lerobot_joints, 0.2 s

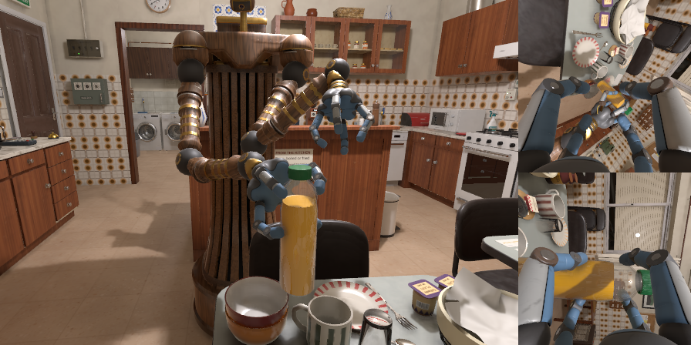R joints 4 35 -37 76 -27 -26 91, 996 34 1013, 97 23 -8, 21 -68 70, 89, tips 0 -55 178, 50 -1 177, -3 54 178, -60 -1 178. L joints -47 48 63 129 -18 -111 -157, 723 225 1107, 68 -17 -71, 44 87 21, 80, tips 0 50 178, 50 0 179, 0 -50 179, -50 0 179. Torso joints 349. Camera 1525 -112 1222, -96 12 -25, 12 99 1
{"right_j1.pos": 4.4, "right_j2.pos": 34.6, "right_j3.pos": -36.9, "right_j4.pos": 76.0, "right_j5.pos": -27.5, "right_j6.pos": -26.2, "right_j7.pos": 91.5, "right_grip.pos": 46, "right_thumb_x.pos": 0.0, "right_thumb_y.pos": -55.2, "right_thumb_z.pos": 177.5, "right_index_x.pos": 50.4, "right_index_y.pos": -1.1, "right_index_z.pos": 177.1, "right_middle_x.pos": -2.9, "right_middle_y.pos": 53.9, "right_middle_z.pos": 177.7, "right_ring_x.pos": -59.9, "right_ring_y.pos": -1.4, "right_ring_z.pos": 178.3, "left_j1.pos": -46.8, "left_j2.pos": 47.9, "left_j3.pos": 63.1, "left_j4.pos": 129.3, "left_j5.pos": -17.6, "left_j6.pos": -111.0, "left_j7.pos": -156.7, "left_grip.pos": 41, "left_thumb_x.pos": 0.0, "left_thumb_y.pos": 49.8, "left_thumb_z.pos": 178.3, "left_index_x.pos": 49.6, "left_index_y.pos": -0.3, "left_index_z.pos": 178.5, "left_middle_x.pos": 0.0, "left_middle_y.pos": -49.7, "left_middle_z.pos": 178.6, "left_ring_x.pos": -49.8, "left_ring_y.pos": 0.2, "left_ring_z.pos": 178.7, "t1.pos": 348.9}

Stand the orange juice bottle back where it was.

{"right_j1.pos": 3.2, "right_j2.pos": 38.9, "right_j3.pos": -35.6, "right_j4.pos": 68.3, "right_j5.pos": -27.7, "right_j6.pos": -22.4, "right_j7.pos": 93.7, "right_grip.pos": 38, "right_thumb_x.pos": 0.0, "right_thumb_y.pos": -41.2, "right_thumb_z.pos": 173.5, "right_index_x.pos": 28.4, "right_index_y.pos": 8.4, "right_index_z.pos": 169.1, "right_middle_x.pos": 9.2, "right_middle_y.pos": 32.0, "right_middle_z.pos": 171.3, "right_ring_x.pos": -41.9, "right_ring_y.pos": -5.4, "right_ring_z.pos": 174.3, "left_j1.pos": -46.8, "left_j2.pos": 47.9, "left_j3.pos": 63.1, "left_j4.pos": 129.4, "left_j5.pos": -17.6, "left_j6.pos": -111.1, "left_j7.pos": -156.8, "left_grip.pos": 41, "left_thumb_x.pos": 0.0, "left_thumb_y.pos": 49.2, "left_thumb_z.pos": 178.3, "left_index_x.pos": 49.0, "left_index_y.pos": 0.0, "left_index_z.pos": 178.4, "left_middle_x.pos": 0.1, "left_middle_y.pos": -49.1, "left_middle_z.pos": 178.5, "left_ring_x.pos": -49.9, "left_ring_y.pos": 0.2, "left_ring_z.pos": 178.6, "t1.pos": 348.8}
